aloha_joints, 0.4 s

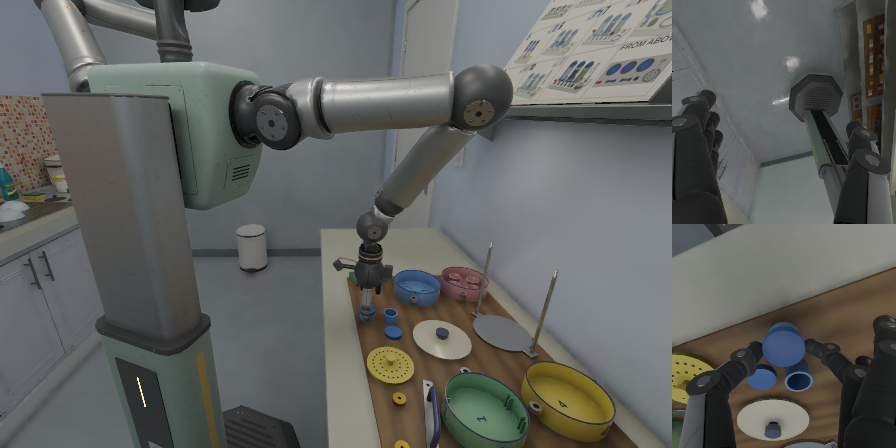R joints 12 101 -72 137 -34 -30 104, 181 -405 873, 2 0 -100, 99 15 2, 39, tips 0 -29 145, 23 90 139, 0 27 147, -23 84 142. L joints -8 140 22 113 -73 48 -136, 429 360 1303, 0 0 -100, 0 -100 0, 126, tips 0 76 145, 23 -74 147, 0 -74 147, -23 -74 147. Torso joints 838. Base. Camera -500 -547 1367, 88 31 -35, 34 -94 2
[-0.145, 2.442, 0.392, 1.968, -1.282, 0.835, -2.368, 1.00, 0.000, 0.076, 0.145, 0.023, -0.074, 0.147, 0.000, -0.074, 0.147, -0.023, -0.074, 0.147, 0.213, 1.756, -1.255, 2.390, -0.587, -0.531, 1.809, 0.31, 0.000, -0.029, 0.145, 0.023, 0.090, 0.139, 0.000, 0.027, 0.147, -0.023, 0.084, 0.142, 0.838, 0.000, 0.000, 0.000]

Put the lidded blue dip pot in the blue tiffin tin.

[-0.146, 2.446, 0.393, 1.963, -1.283, 0.839, -2.371, 1.00, 0.000, 0.076, 0.145, 0.023, -0.074, 0.147, 0.000, -0.074, 0.147, -0.023, -0.074, 0.147, 0.378, 1.791, -1.087, 2.353, -0.880, -0.321, 1.940, 0.19, 0.000, -0.023, 0.144, 0.023, 0.085, 0.142, 0.000, 0.018, 0.145, -0.023, 0.083, 0.142, 0.837, 0.000, 0.000, 0.000]
